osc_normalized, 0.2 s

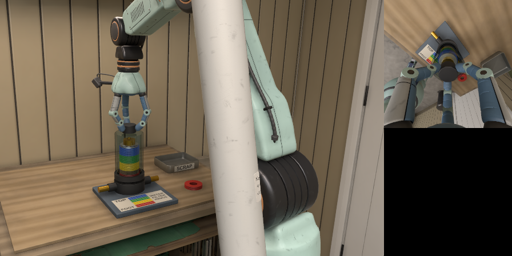R 441 -166 1034, 0 -1 -100, -8 -100 1, 33, tips 0 -24 146, 21 13 146, -22 12 146. Base. Camera -232 549 1275, 53 -81 -24, -83 -55 4

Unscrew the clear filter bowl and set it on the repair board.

[0.000, 0.000, 0.000, -0.001, 0.002, 0.663, 0.74, 0.000, 0.000, 0.000, 0.000, 0.000, 0.000, 0.000, 0.000, 0.000, 0.000, 0.000, 0.000]
